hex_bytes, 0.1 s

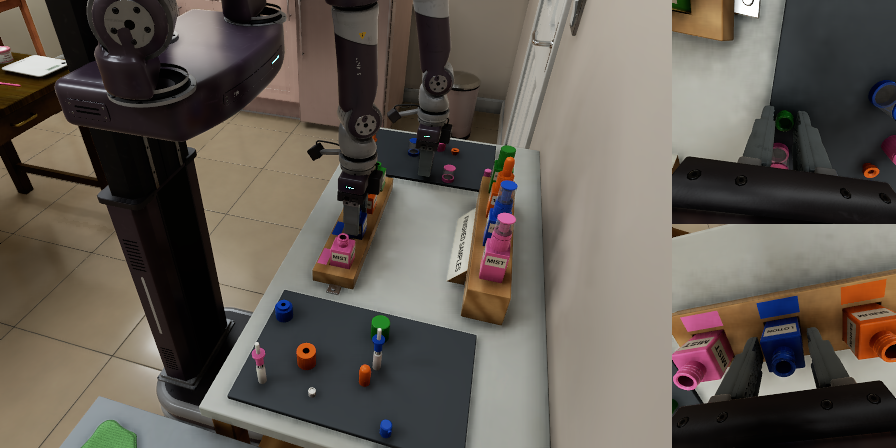R 42 595 758, 0 100 -1, 30 1 96, 50. L 219 621 996, 0 100 0, 30 0 95, 23. Base. Camera 646, 0 62 78, 100 -1 0

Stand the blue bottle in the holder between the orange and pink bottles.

7FD7FB804800800800765802806803800800800F15800800800
